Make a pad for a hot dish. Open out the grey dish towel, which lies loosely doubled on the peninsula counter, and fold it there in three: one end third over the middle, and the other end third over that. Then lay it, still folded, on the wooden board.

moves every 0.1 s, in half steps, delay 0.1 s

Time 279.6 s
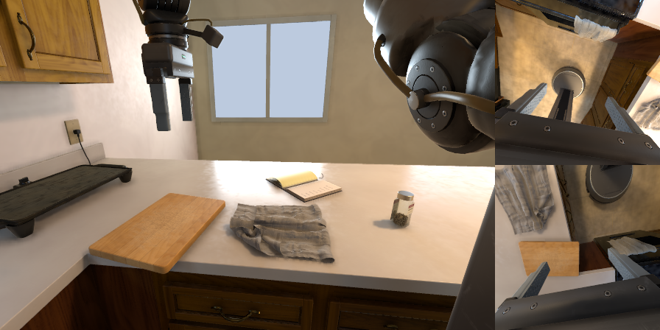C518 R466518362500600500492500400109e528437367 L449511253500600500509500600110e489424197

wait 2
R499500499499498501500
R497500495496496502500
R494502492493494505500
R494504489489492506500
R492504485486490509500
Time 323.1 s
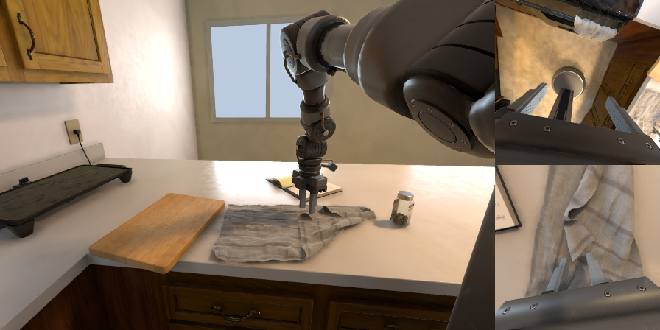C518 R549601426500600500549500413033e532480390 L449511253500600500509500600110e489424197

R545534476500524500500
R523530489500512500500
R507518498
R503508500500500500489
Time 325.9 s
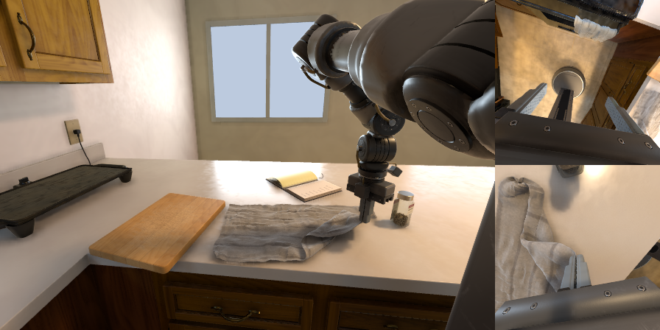C518 R585596400500600501554500416001e540482391 L449511253500600500509500600110e489424197

R559528413499486501500
R554532416500486500500
R543532428499488499500
R535530440500490500500
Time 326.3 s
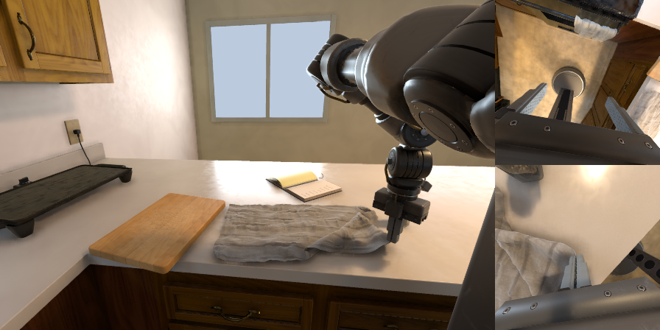C518 R596601383500600501562500421001e549491393 L449511253500600500509500600110e489424197

R527528449500492500500
R526526453500492500500
R517516469
R508506485
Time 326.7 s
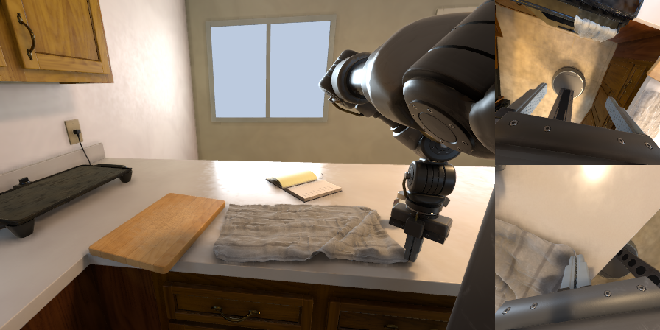C518 R601607373500600500566500425001e557498393 L449511253500600500509500600110e489424197

hold
hold
hold
R500500500
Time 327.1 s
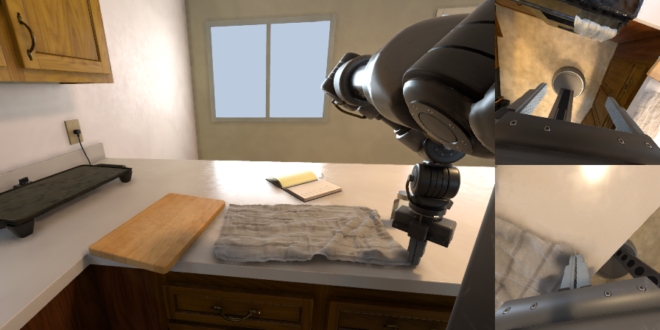C518 R601607372500600500566500425001e558500393 L449511253500600500509500600110e489424197

R500500500500500500517
hold
hold
hold
hold
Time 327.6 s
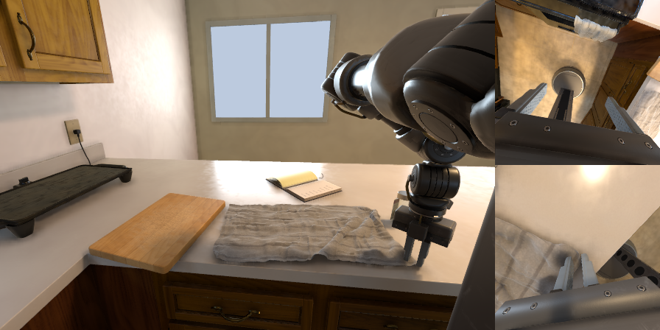C518 R601607372500600500566500425016e558500393 L449511253500600500509500600110e489424197

hold
R504498496
R511496488
R511480485500492500511
R504450487500478500500
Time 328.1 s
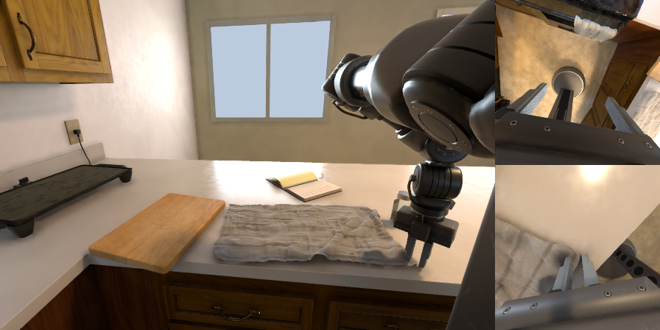C518 R602606371500600500566500425018e559500393 L449511253500600500509500600110e489424197

R476438494500466500506
R438454500500462500500
R402478504500460500500
R384492506500462500500
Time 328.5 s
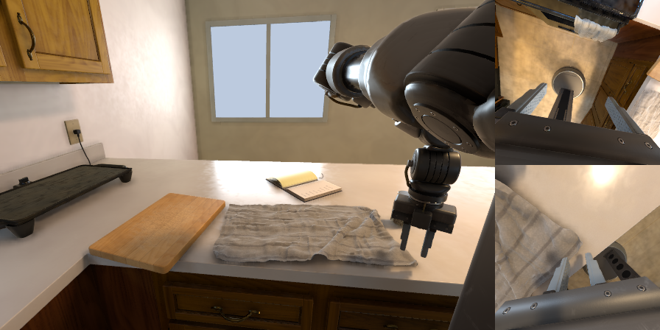C518 R596597370500600500581500441030e553494393 L449511253500600500509500600110e489424197

R379496506500462500500e427426485
R380496508500462500500
R379496506500462500503
R380496505500462500500
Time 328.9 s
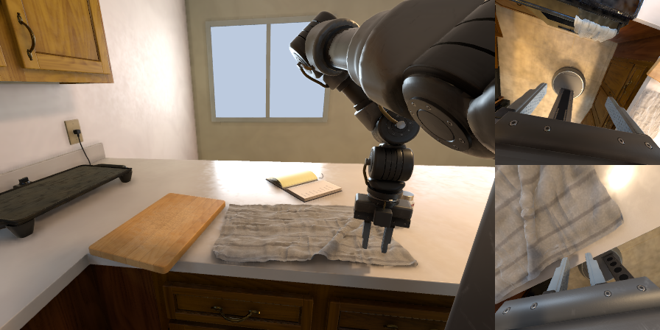C518 R572596372500600501593500464030e539481391 L449511253500600500509500600110e489424197

R379496506500462500500
R380496508499462499500
R377496508499462499500
R380496508500464500500
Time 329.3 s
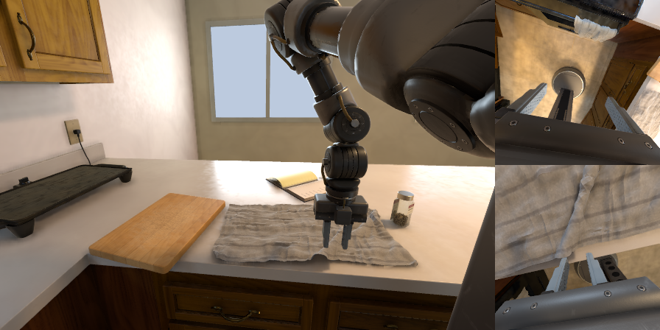C518 R552596374500600501599500486033e524471386 L449511253500600500509500600110e489424197

R379496506499464501500
R380496505499462501500e428478454
R380496508500462500500e428480451
R379496506500462500500e432484450
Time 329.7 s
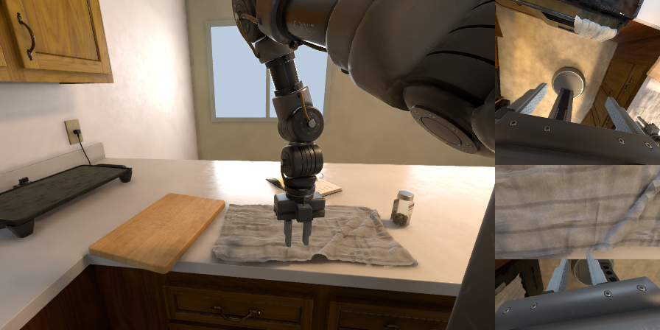C518 R529595376500600500599500511033e508466377 L449511253500600500509500600110e489424197

R377496508500462500500e425492443
R377496508500462500500e408506428 L500500500
R380496508501464501503e393516409
R381498506500464500500e391530400
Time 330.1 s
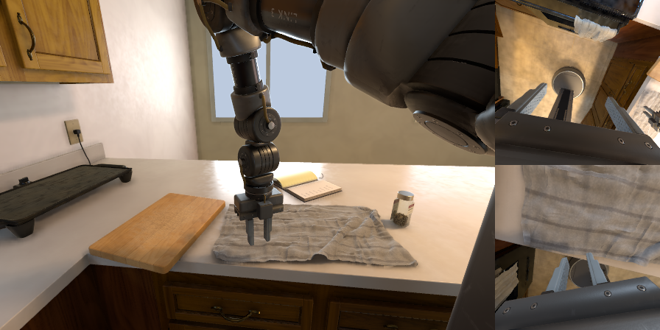C518 R502594378501600500592499538033e492464366 L449511253500600500509500600110e489424197

R380498505499462501500e401538398
R379496506499462501500e414548404
R404496505499470501500e439542427
R449498503500484500500e470524462
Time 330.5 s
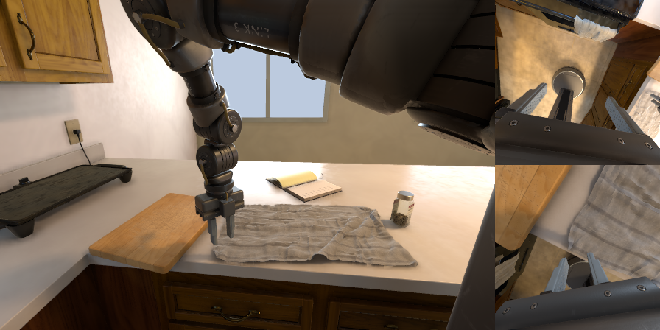C518 R479594380500600500580500560036e472471347 L448511253500600500509500600110e489424197

hold
R501500501
hold
R500504500
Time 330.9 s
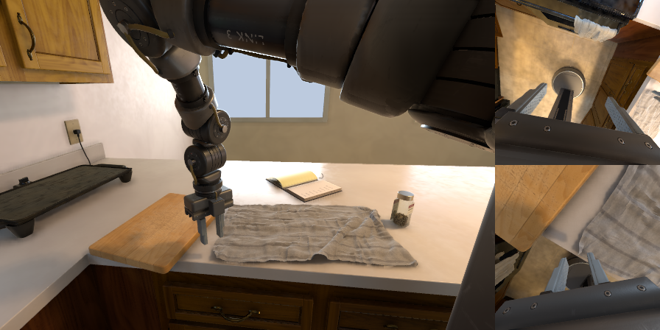C518 R475594380501600500577500563036e468475342 L449511253500600500509500600110e488424197

R500526497501510501500e490532496
R501550496501518501500e478568488
R501562496500520500500e474580482
R500558497500518500500e479574484
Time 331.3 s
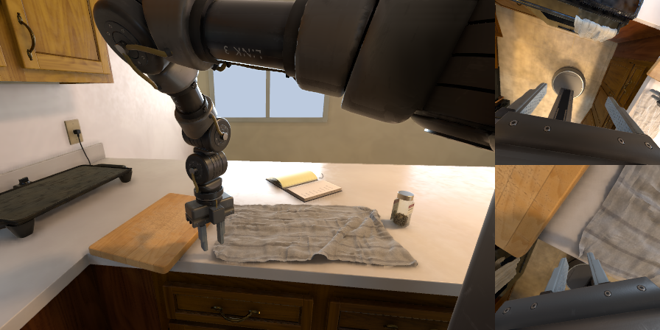C518 R475600380500600501582500557036e466480341 L449511253500600500509500600110e489424197

R500546497e487558488
R501532499e493542493
R501516499e497524497
R503504500500500500488e499510499
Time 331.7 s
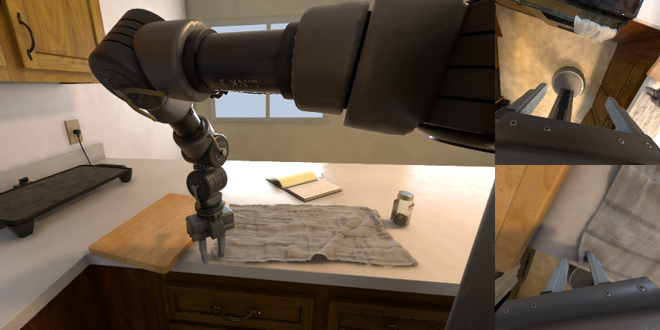C518 R475609379500600500585500552036e463492339 L449511253500600500509500600110e489424197

R506502503e499510499
R510502507500500500477e499514499
R513502509e499516499
R512502508500500500494e499514499
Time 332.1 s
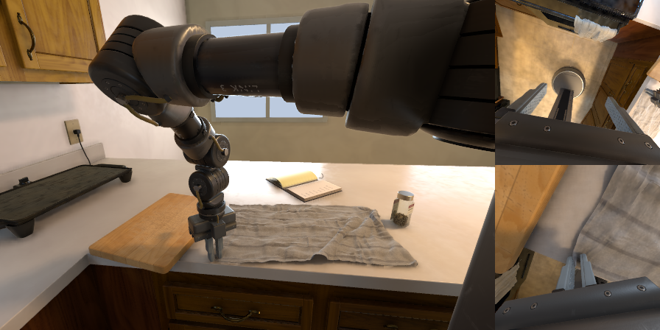C518 R476609380500600500585499552011e463494339 L449511253500600500509500600110e489424197

R512502508500500500494e502512504
R513502506500500500495
R510502507
hold
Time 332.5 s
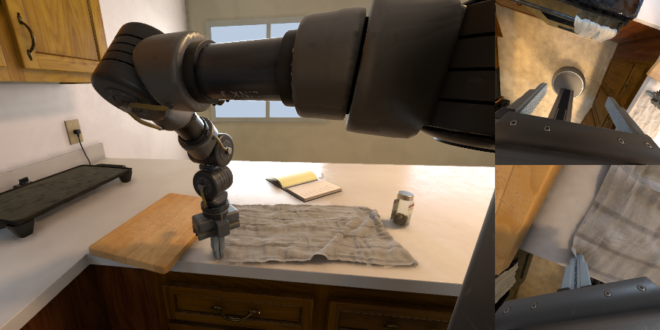C518 R478609381500600500585500552001e463496339 L449511253500600500509500600110e489424197

hold
R500500500
R493494502
R486486504
R480480504
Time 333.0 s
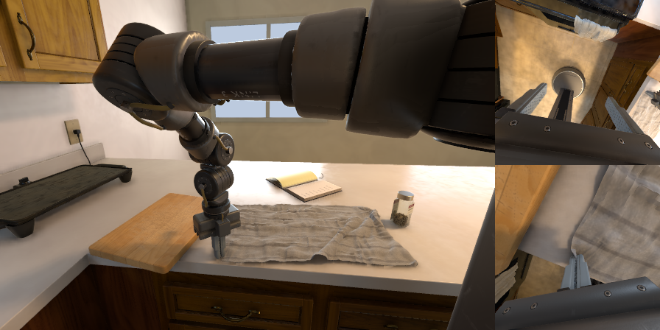C518 R479608382500600500585500552001e463496339 L449511253500600500509500600110e489424197

R482480502
R487486502
hold
hold
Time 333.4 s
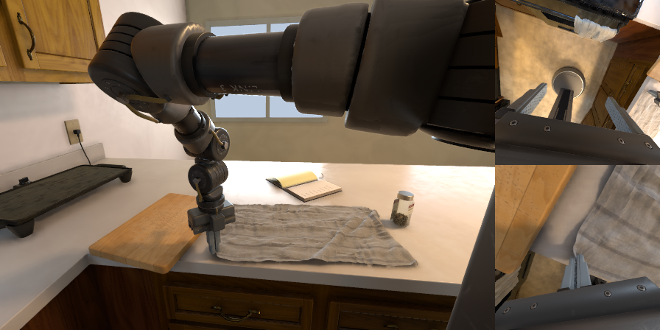C518 R475605382500600501585499552001e463494338 L449511253500600500509500600110e489424197

hold
R513458498500510500500
R527414497500518500500
R542388495499528501500
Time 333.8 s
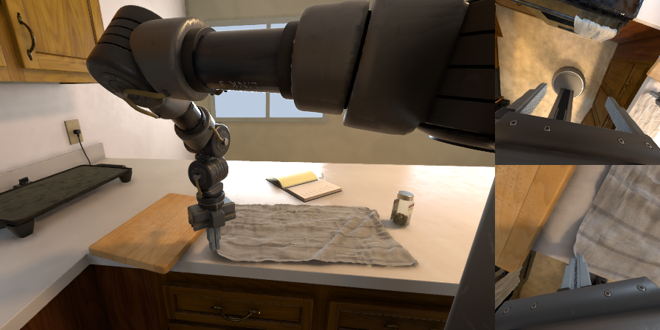C518 R476601383500600501587499549001e463492338 L448511253500600500509500600110e489424197

R554390494499532501500
R569400495499536499500
R579412496499538499500
R592426497499540499500e535426518
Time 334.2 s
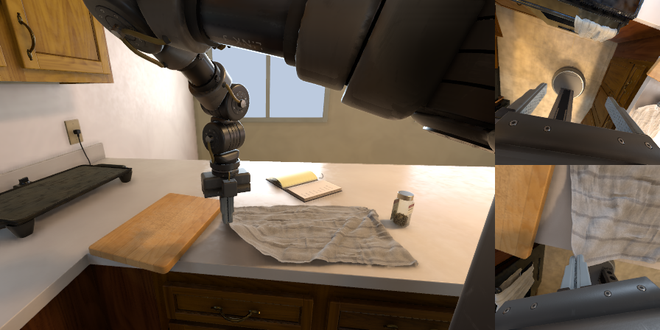C518 R487580381500600500595500530001e466474337 L449511253500600500509500600110e489424197

R600438496500542500500e543434530
R607456494500540500500
R616472494499540499500
R616494494499540499500
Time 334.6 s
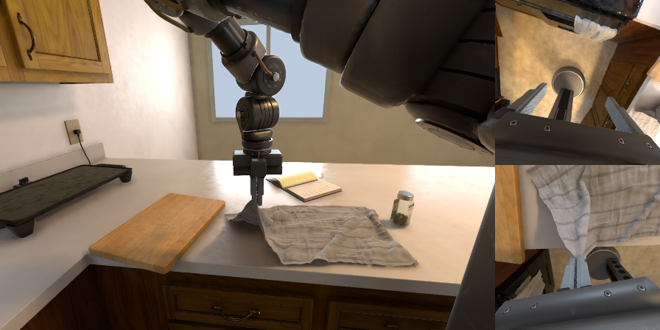C518 R507569380499600501600501503001e474461343 L449511253500600500509500600110e489424197

R616514494499542499500
R612536495500540500500
R605554497501540499500
R598570496501538499500
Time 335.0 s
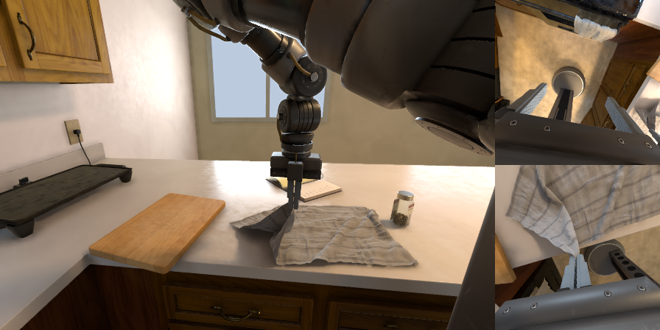C518 R529572379499600500597501476001e484462357 L449511253500600500509500600110e489424197

R586580494500538500500e569570591
R575586495500536500500e571574583
R565590497500538500500e572574573
R552584499501534499500
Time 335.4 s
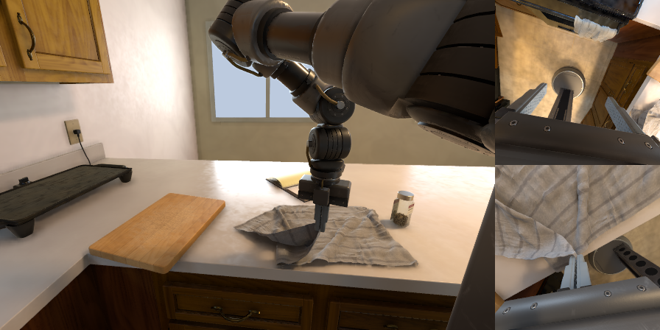C518 R545588377500600500588500453001e498476375 L449511253500600500509500600110e489424197

R540576498500532500500
R528566498500532500500
R521556497500534500500
R510534498501524499500
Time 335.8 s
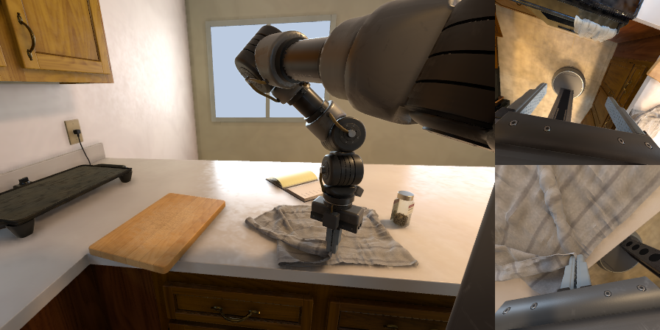C518 R552602377500600500578500437001e509488384 L449511253500600500509500600110e488424197

R504514498
hold
hold
hold
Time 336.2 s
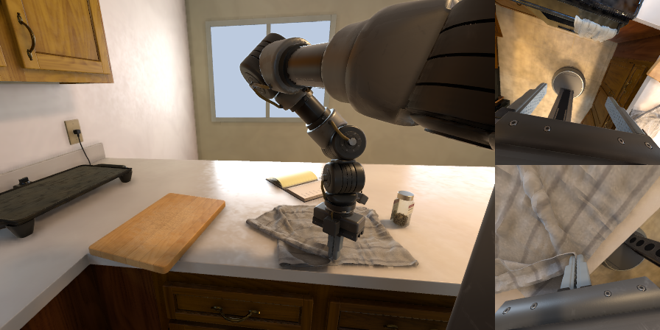C518 R553606377500600500571500429001e511491385 L449511253500600500509500600110e488424197

R500500500500500500516
R500500500
hold
hold
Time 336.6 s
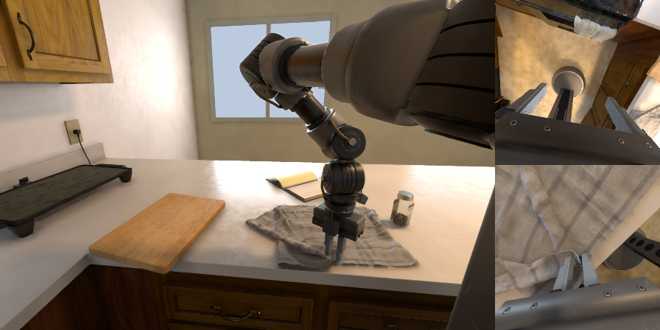C518 R553606377500600500571500429017e511491385 L449511253500600500509500600110e488424197

R504498496
R511496491
R512478489500492500512
R507450493500478500500
R483440507500468500513
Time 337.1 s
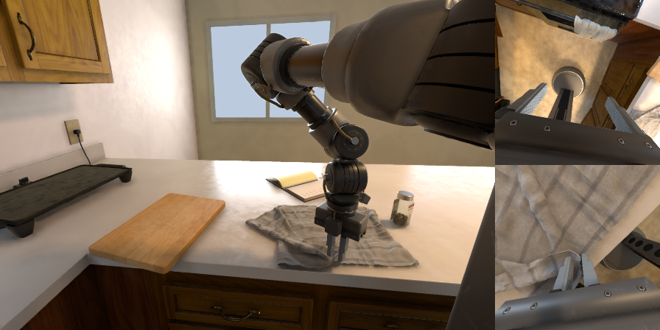C518 R554606376500600500571500429017e512491386 L448511253500600500509500600110e488424197

R449454527500464500500
R419476545500464500500
R403490558500464500500
R398494559500464500500
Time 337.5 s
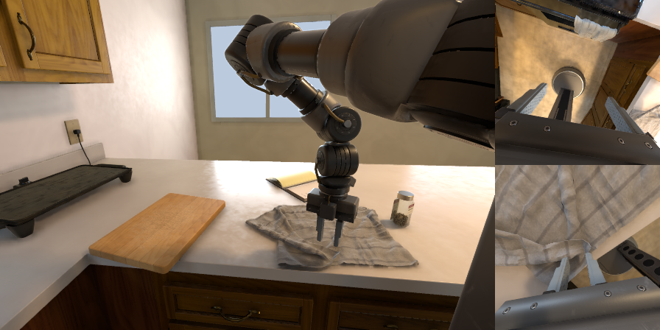C518 R547596380500600501585500448030e502484380 L449511253500600500509500600110e489424197

R399496562500464500500
R398496559500466500503
R401496559500466500500
R398494559500466500504
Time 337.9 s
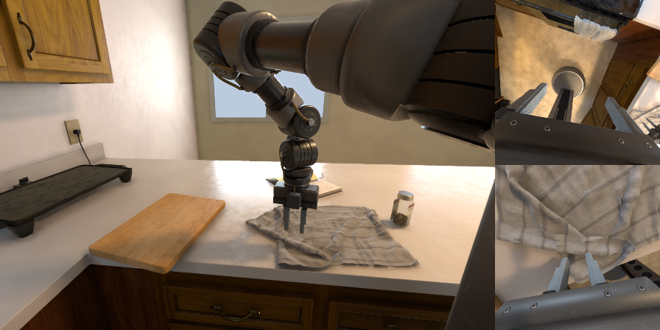C518 R528595392500600500595500469030e490481371 L449511253500600500509500600110e489424197

R400494561500466500500
R400496561501464501500
R401496559501464501500
R420496547501472501500
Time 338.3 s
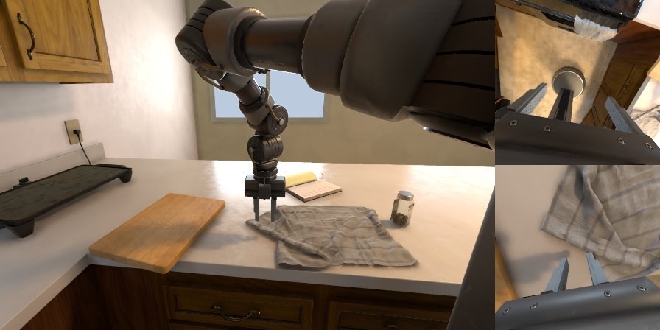C518 R508594404501600500600499492034e484482366 L448511253500600500509500600110e489424197

R457498524500486500500
hold
R500498500
hold
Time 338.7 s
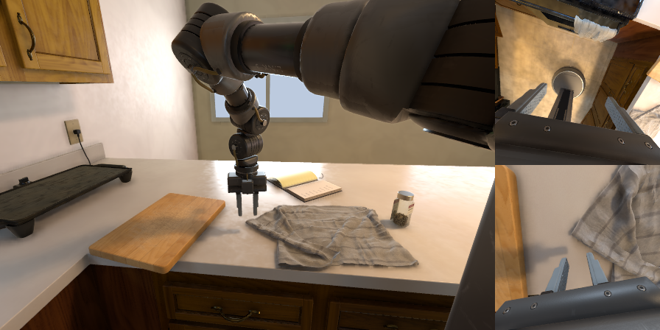C518 R498594411501600500600499505034e483484365 L448511253500600500509500600110e488424197

R501500501501498501496
R506508508500484500500
R509514516500472500500
R510518522500462500500
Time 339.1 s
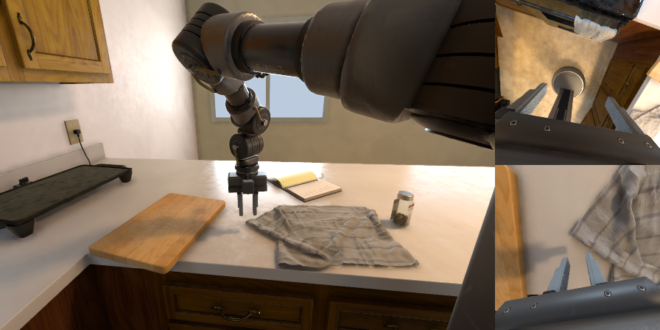C518 R498594411500600500600500508030e483484365 L449511253500600500509500600110e488424197

R511520523500460500500
R513520522500460500500
R511520521500460500500
R511518521500460500500
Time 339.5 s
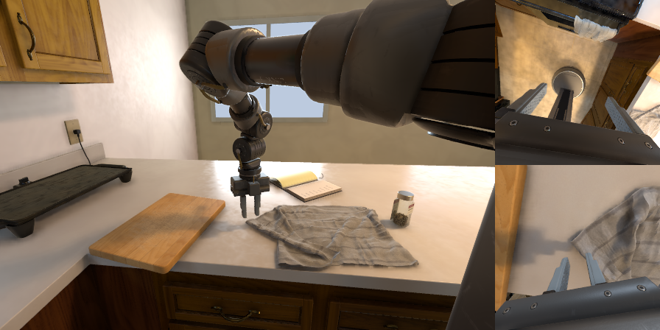C518 R500598415500600500594500533030e485490368 L449511253500600500509500600110e488424197

R510518522500462500500
R511518523500462500500
R513520522499462501500
R511520521500460500500
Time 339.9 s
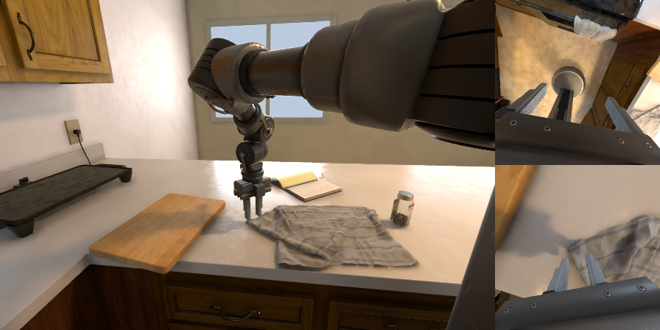C518 R503602420501600500582499557030e488497371 L449511253500600500509500600110e488424197

R510520519501462501500
R506522514501474501500
R505524507500488500500
R500518503
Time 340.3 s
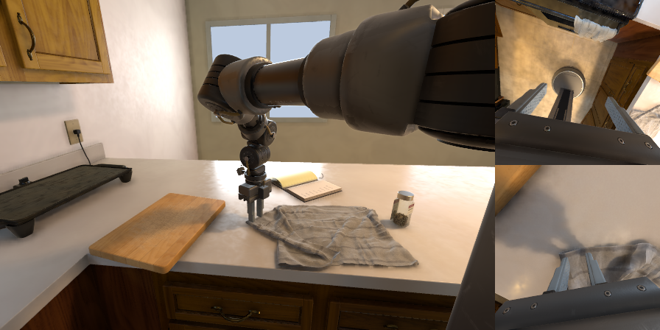C518 R505606424500600500566500575030e491503373 L449511253500600500509500600110e488424197

R500508500500500500490
R497500497
R494500492500500500480
R491500489
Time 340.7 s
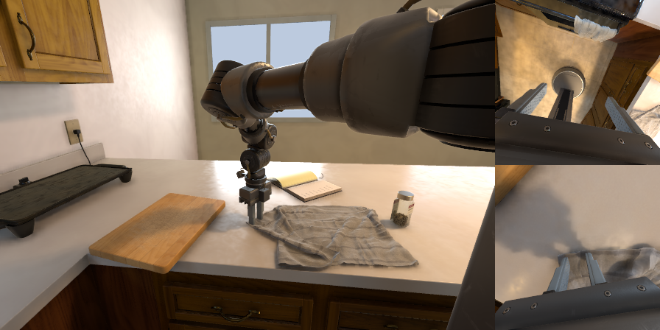C518 R505608424500600500565500576027e491504374 L449511253500600500509500600110e488424197

R491500489500500500493e491494492
R491500489500500500495e493492496
R491500489
hold
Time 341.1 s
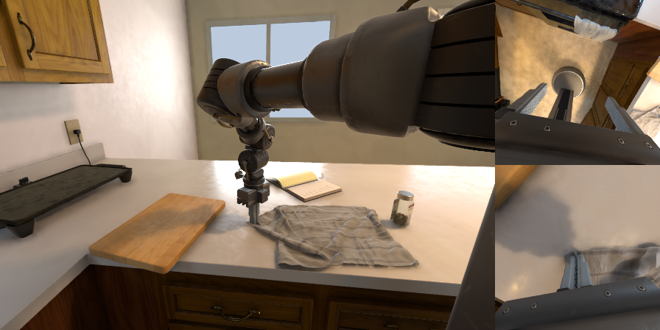C518 R503608422500600500565500576002e490503373 L449511253500600500509500600110e488424197

hold
hold
R501498499
R504490501
R507480504
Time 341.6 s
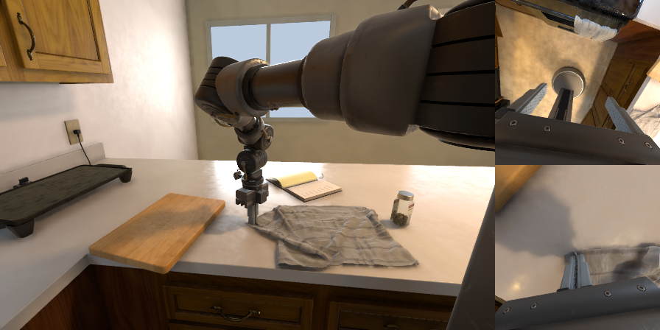C518 R502608421500600500565500576002e489503372 L449511253500600500509500600110e488424197

R507482504
hold
hold
hold
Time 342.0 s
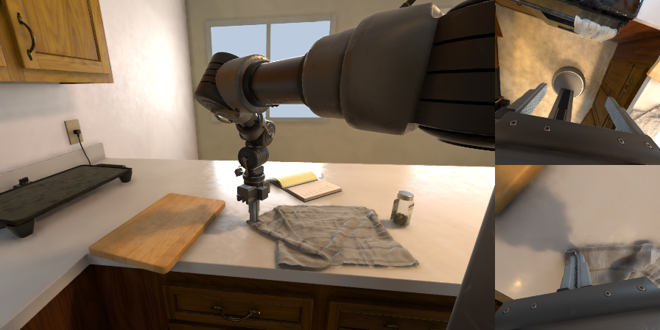C518 R503605422500600500565500576002e489501372 L449511253500600500509500600110e488424197

R528478517500512500500
R557454532500526500500
R579442544500534500500
R582448544500534500500
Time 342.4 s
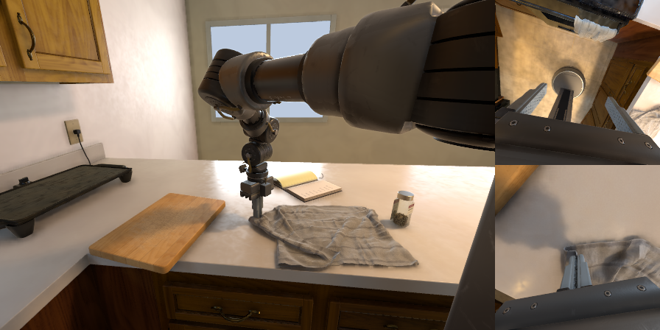C518 R508602424500600500571500571002e492498375 L448511253500600500509500600110e488424197

R584456544500536500500
R586466542500538500500
R586482536500538500500
R590494535500538500500
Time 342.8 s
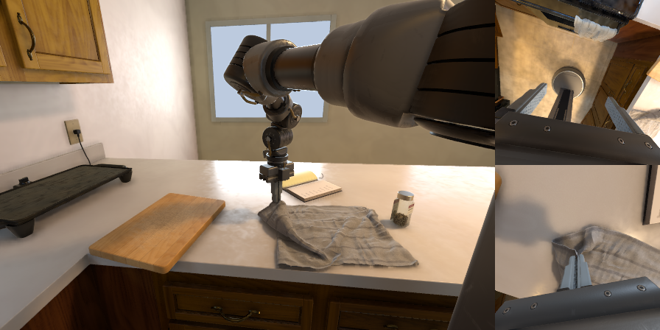C518 R524593432500600500586500552002e505492382 L449511253500600500509500600110e488424197

R590510532503538500500
R591524528504536501500
R586536524506534500500
R582540520506532500500
